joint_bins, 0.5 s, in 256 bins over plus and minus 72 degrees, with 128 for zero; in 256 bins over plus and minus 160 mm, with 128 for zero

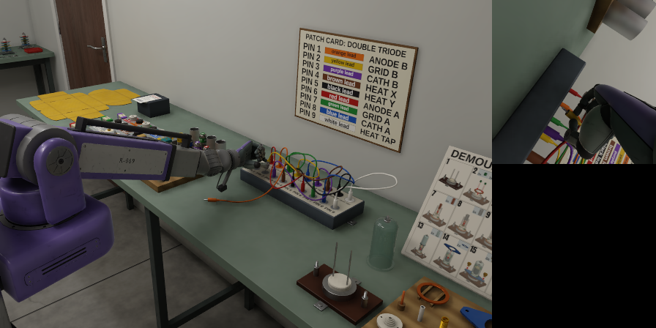R joints -4 66 99 -131 -23 51, 789 -38 79, 63 -76 -17, 77 64 -1, 0, tips 18 37 104, 19 59 104, 7 33 74, -8 30 67, -17 31 60. Torso joints 714. Base. Camera -299 -803 708, 70 56 -43, 63 -78 1

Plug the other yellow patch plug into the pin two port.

128 127 130 126 127 130 0 128 128 128 128 128 128 128 128 128 128 128 128 128 128 128 128 128 128 128
